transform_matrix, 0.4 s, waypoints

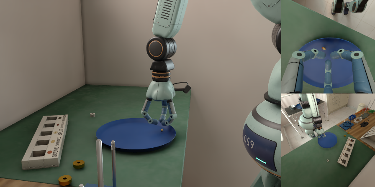R 293 -190 37, 0 0 -100, 51 86 0, 15, tips 0 -16 133, 13 7 133, -13 8 132. Base. Camera 523 631 363, -19 -95 -25, -98 20 0
matrix: -0.860 0.510 0.000 0.293 0.510 0.860 -0.002 -0.190 -0.001 -0.002 -1.000 0.037; gripper: 0.015; thumb: 0.000 -0.016 0.133; index: 0.013 0.007 0.133; middle: -0.013 0.008 0.132
base: 0.000 0.000 0.000

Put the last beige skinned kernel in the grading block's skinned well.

matrix: -0.859 0.510 -0.036 0.290 0.511 0.860 -0.004 -0.195 0.029 -0.022 -0.999 0.028; gripper: 0.016; thumb: 0.000 -0.017 0.132; index: 0.014 0.008 0.133; middle: -0.014 0.008 0.132
